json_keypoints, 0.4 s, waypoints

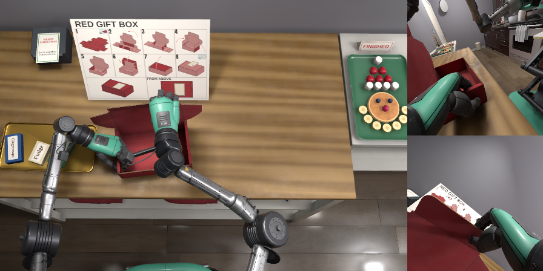R 653 -56 1118, 61 4 -79, 78 9 62, 0, tips 15 35 124, 22 49 125, 4 50 123, -14 49 122, -28 54 110. L 523 96 897, -43 -19 -88, 2 98 -22, 2, tips 16 -43 121, 17 -61 125, 4 -59 124, -13 -58 122, -27 -57 109. Base. Camera 209 -161 2164, 31 -1 -95, -3 -100 0
{"right": {"points": [578.8, -61.1, 1212.4, 644.8, -57.0, 1111.7, 660.4, -55.2, 1124.0], "thumb": [15.3, 35.5, 124.1], "index": [21.9, 48.9, 124.7], "middle": [4.4, 49.8, 123.5], "ring": [-13.7, 49.5, 122.1], "little": [-28.0, 54.4, 109.9]}, "left": {"points": [574.5, 118.6, 1003.1, 523.1, 106.8, 894.7, 522.8, 84.8, 899.6], "thumb": [16.1, -42.5, 121.3], "index": [17.3, -60.9, 125.1], "middle": [4.1, -59.1, 124.3], "ring": [-12.9, -57.8, 122.3], "little": [-27.4, -57.1, 108.6]}, "base": [0.0, 0.0, 0.000]}

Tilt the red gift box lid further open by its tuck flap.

{"right": {"points": [631.5, -57.6, 1178.0, 708.3, -52.5, 1085.5, 722.5, -51.0, 1099.5], "thumb": [19.4, 69.6, 107.0], "index": [19.3, 35.0, 118.2], "middle": [4.5, 45.2, 120.9], "ring": [-11.5, 42.2, 118.8], "little": [-27.3, 50.5, 108.8]}, "left": {"points": [575.2, 118.1, 999.1, 523.5, 105.6, 891.1, 523.1, 86.0, 895.3], "thumb": [18.2, -66.5, 109.3], "index": [19.6, -39.9, 116.4], "middle": [4.4, -50.6, 120.8], "ring": [-11.9, -51.8, 120.2]}, "base": [0.0, -0.2, 0.000]}
